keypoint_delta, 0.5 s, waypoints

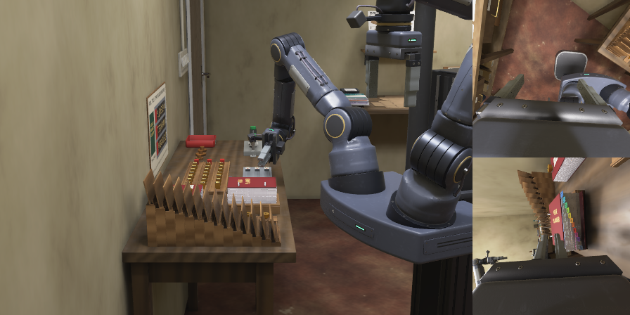R 76 494 1845, -36 29 -89, 3 95 30, 13. L 290 175 1117, 0 100 0, -37 0 93, 110. Base. Camera 619, 0 25 97, 100 1 0

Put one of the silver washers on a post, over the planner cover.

R427416381533608533540612587 L500501498500499500500499500 B500500500
